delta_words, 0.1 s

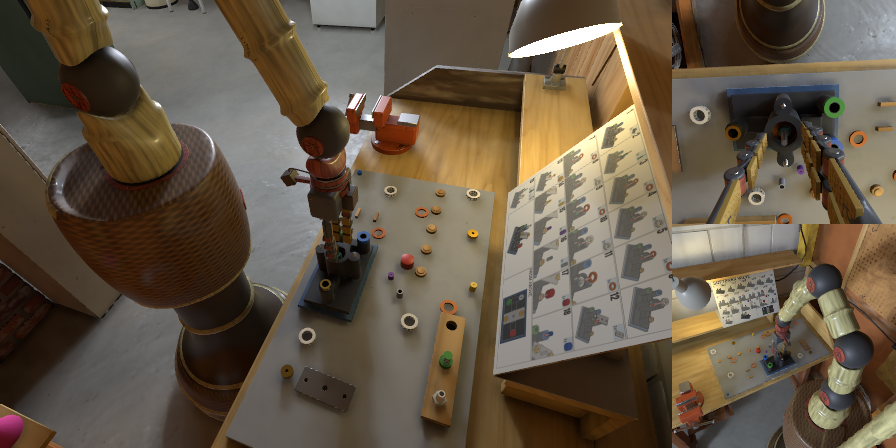R -46 602 485, 0 100 0, 34 0 94, 44. Base. Camera 1522, -6 74 67, 100 8 0

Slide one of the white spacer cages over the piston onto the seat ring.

R left 1 up 21 near 1 B500500500
